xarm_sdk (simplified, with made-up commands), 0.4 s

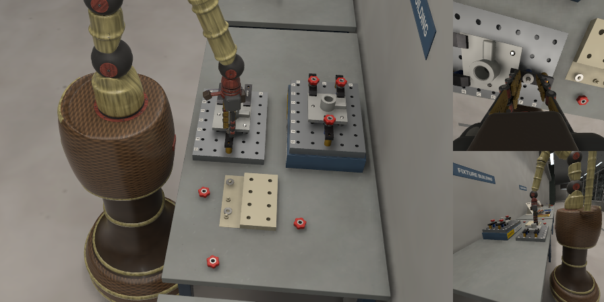R 404 21 100, -1 0 -100, 26 -97 0, 37. Base. Camera 494 -1280 1427, -5 67 -74, 100 8 0
arm.set_servo_cartesian([404.2, 20.9, 99.7, -179.8, 0.3, 14.8])
arm.set_gripper_position(238)
base.move(0.0, 0.0, 0.0)

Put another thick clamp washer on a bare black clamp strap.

arm.set_servo_cartesian([404.0, 20.9, 103.5, -179.8, 0.3, 14.8])
arm.set_gripper_position(245)
base.move(0.1, -0.2, 0.0)
